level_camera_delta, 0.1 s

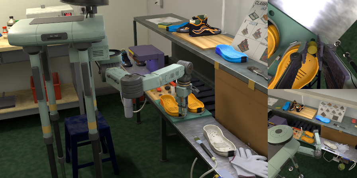R 233 790 1569, 0 100 0, -61 0 -79, 19. Base. Camera 859, -2 38 92, 100 5 0

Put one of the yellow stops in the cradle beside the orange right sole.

R500506499500500500494 B500500500
